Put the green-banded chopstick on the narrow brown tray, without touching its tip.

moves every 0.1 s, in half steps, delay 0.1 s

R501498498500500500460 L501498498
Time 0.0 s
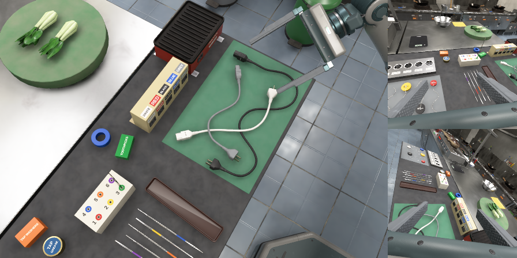C567 R546668363418549470449463578128e662690361 L472675200448559562565480573128e531695103

R495502493500500500460
R484506485500500500460
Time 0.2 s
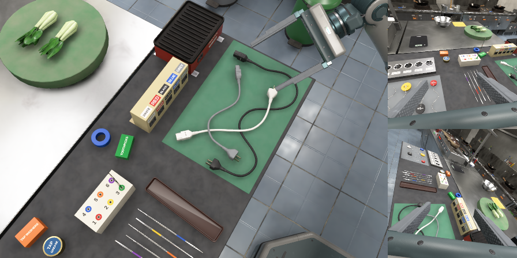C567 R546668363418549470449463578088e661690361 L472675200448559562565480573128e531695103

R464518469498502499460
R442528454498504496470
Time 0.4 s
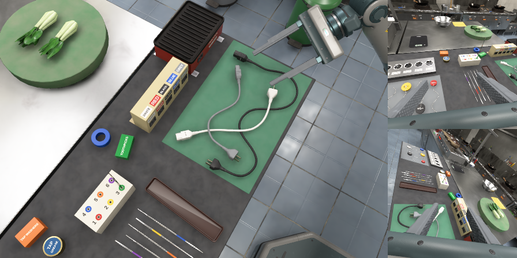C567 R543669361418549470450464578048e660691361 L472675200449559562565480573128e531695103

R423538439495506493500
R412540431493508492500e421532481
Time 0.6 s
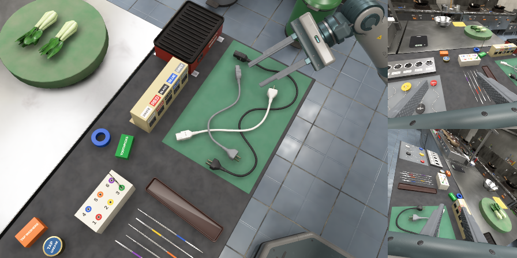C567 R537672357419550471450466580045e655693360 L472675200448559562565480573128e531695103

R409542425493510492500e413534475
R409542425493510492500e410534469
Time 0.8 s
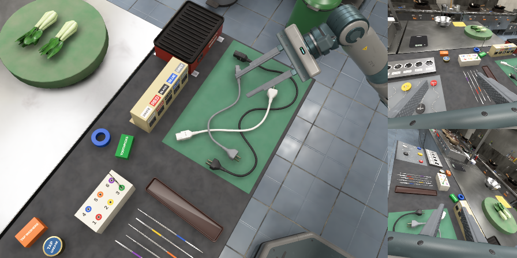C567 R531675352419551471451468581045e651694359 L472675200448559562565480573128e531695103

R409542425492510491500
R409542425492510491500
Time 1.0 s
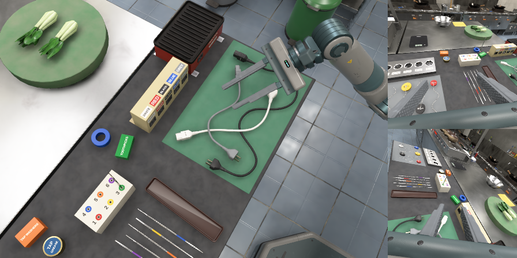C567 R520680344420553473453472584045e640699355 L472675200449559562565480573128e530695103

R409542425490512490500
R409544425490512490500
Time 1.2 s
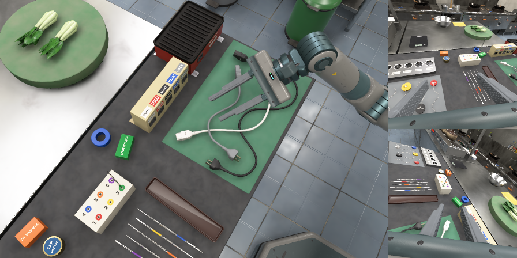C567 R514683339420554473454475585045e636700354 L472675200448559562565480573128e531695103

R409542425491514488500e401524448
R409544425490514487500e401522442
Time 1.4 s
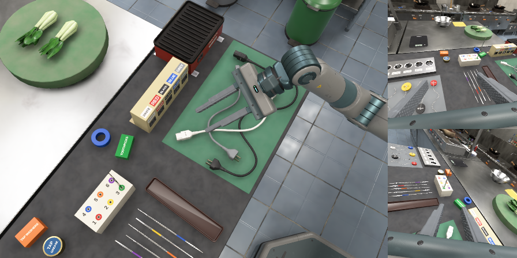C567 R504688331422557475457480588045e623703348 L472675200448559562565480573128e531695103

R409542425490514487500e403518439
R410544427490514487500e407512437
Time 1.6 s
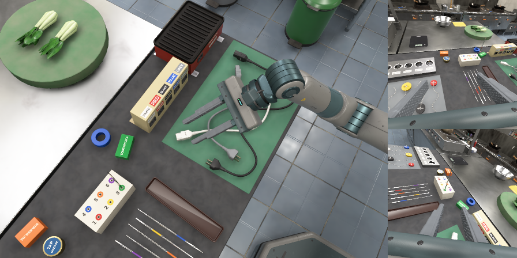C567 R498691327423559476460483590045e619704346 L472675200449559562565480573128e531695103

R411544429490514487500e411510435
R411548429490514487500
